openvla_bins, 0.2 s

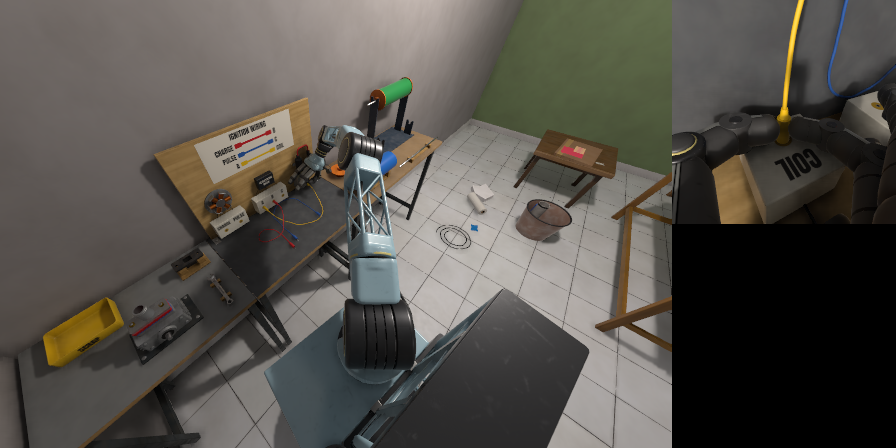R -160 -223 1235, -44 75 49, -58 18 -79, 7, tips 0 -16 158, 30 95 177, 0 14 161, -30 95 176. Base. Camera 830, 0 -66 -75

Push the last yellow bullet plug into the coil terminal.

128 128 128 128 128 128 30 128 123 128 128 136 124 128 134 127 128 135 124 128 128 128
